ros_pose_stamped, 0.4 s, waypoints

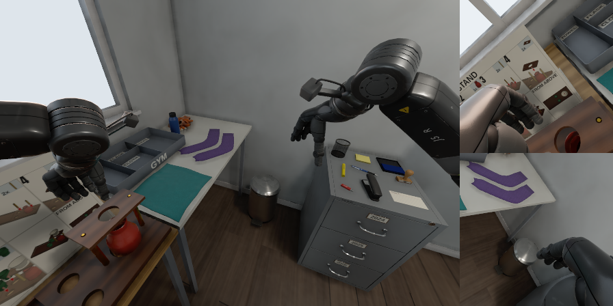R 474 -267 1114, 0 0 -100, 100 0 0, 96, tips 15 -12 123, 21 106 124, 4 106 125, -13 107 122, -28 104 102. L 461 261 1037, 0 0 -100, -51 -86 0, 38, tips 15 -21 124, 20 -73 126, 4 -74 125, -12 -74 122, -28 -77 109. Base. Camera 128 -14 1349, 82 -13 -56, -14 -99 1
right_pose: {position: {x: 0.4740, y: -0.2671, z: 1.1142}, orientation: {x: -0.707, y: -0.707, z: 0.001, w: 0.002}}
right_gripper: {position: 0.0960}
right_thumb: {thumb_x: 0.0149, thumb_y: -0.0120, thumb_z: 0.1231}
right_index: {index_x: 0.0211, index_y: 0.1056, index_z: 0.1242}
right_middle: {middle_x: 0.0040, middle_y: 0.1063, middle_z: 0.1253}
right_ring: {ring_x: -0.0125, ring_y: 0.1067, ring_z: 0.1216}
right_little: {little_x: -0.0281, little_y: 0.1044, little_z: 0.1022}
left_pose: {position: {x: 0.4613, y: 0.2605, z: 1.0374}, orientation: {x: -0.964, y: 0.265, z: 0.000, w: 0.002}}
left_gripper: {position: 0.0381}
left_thumb: {thumb_x: 0.0152, thumb_y: -0.0205, thumb_z: 0.1245}
left_index: {index_x: 0.0205, index_y: -0.0728, index_z: 0.1256}
left_middle: {middle_x: 0.0044, middle_y: -0.0744, middle_z: 0.1253}
left_ring: {ring_x: -0.0123, ring_y: -0.0744, ring_z: 0.1215}
left_little: {little_x: -0.0276, little_y: -0.0768, little_z: 0.1091}
base: {forward: 0.0000, left: 0.0000, turn_left: 0.000}

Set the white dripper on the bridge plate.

right_pose: {position: {x: 0.4734, y: -0.2676, z: 1.1143}, orientation: {x: -0.707, y: -0.707, z: 0.000, w: 0.001}}
left_pose: {position: {x: 0.4609, y: 0.2610, z: 1.0376}, orientation: {x: -0.963, y: 0.269, z: -0.001, w: 0.002}}
left_gripper: {position: 0.0324}
left_thumb: {thumb_x: 0.0152, thumb_y: -0.0215, thumb_z: 0.1245}
left_index: {index_x: 0.0205, index_y: -0.0707, index_z: 0.1256}
left_middle: {middle_x: 0.0044, middle_y: -0.0713, middle_z: 0.1253}
left_ring: {ring_x: -0.0123, ring_y: -0.0716, ring_z: 0.1215}
left_little: {little_x: -0.0275, little_y: -0.0736, little_z: 0.1088}
base: {forward: 0.0000, left: 0.0000, turn_left: -0.001}
